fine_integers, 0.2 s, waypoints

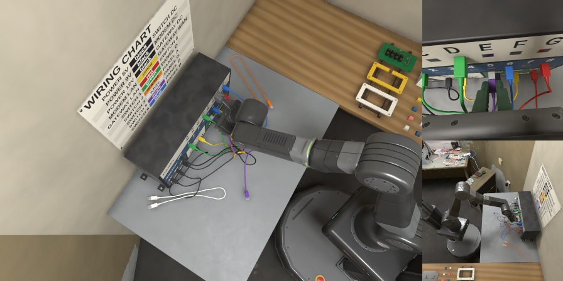R 710 160 895, 49 13 -86, 27 -96 0, 12. Base. Camera 436 434 1878, 23 -20 -95, -68 -73 -1
70956,15979,89516,-29386,-3979,-8057,1173,0,0,0

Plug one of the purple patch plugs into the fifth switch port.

71752,16200,89520,-29391,-3980,-8047,0,19,2,1
